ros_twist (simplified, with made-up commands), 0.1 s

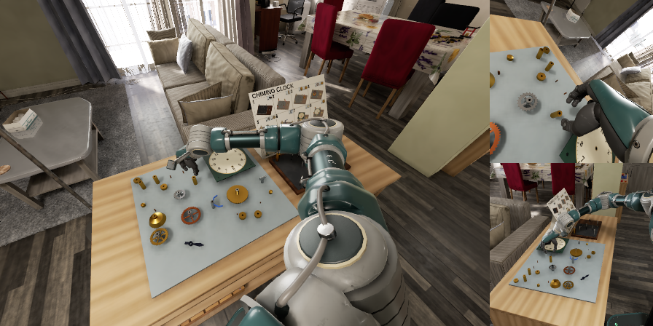R 573 -283 98, -1 -5 -100, 100 4 -1, 34, tips 15 22 124, 24 70 125, 6 71 125, -10 40 66, -21 39 59. Base. Head -49 47. Camera 105 -65 648, 45 -51 -73, -75 -66 0

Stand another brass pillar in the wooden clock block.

twist: {linear: {x: -0.002, y: 0.003, z: -0.065}, angular: {x: 0.10, y: 0.00, z: -0.02}}
gripper: {position: 0.029}
thumb: {thumb_x: 0.000, thumb_y: -0.054, thumb_z: 0.010}
index: {index_x: 0.000, index_y: 0.025, index_z: 0.010}
middle: {middle_x: 0.000, middle_y: 0.015, middle_z: 0.010}
ring: {ring_x: 0.000, ring_y: 0.000, ring_z: 0.030}
little: {little_x: 0.005, little_y: -0.001, little_z: 0.016}
cmd_vel: {linear: {x: 0.000, y: 0.000}, angular: {z: 0.00}}
head: {pan: 0.00, tilt: 0.00}
